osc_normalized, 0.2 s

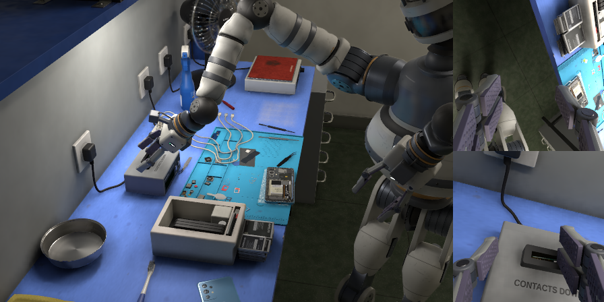R 425 -564 862, 34 -65 -68, -77 -61 19, 67. L 329 37 969, 5 -47 -88, 7 -88 47, 60. Camera 1120 366 1576, -63 -58 -52, -67 74 -1

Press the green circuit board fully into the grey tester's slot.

[0.011, -0.006, -0.001, 0.000, 0.000, 0.000, -0.09, 0.000, 0.000, 0.000, 0.000, 0.000, 0.000, -0.01]
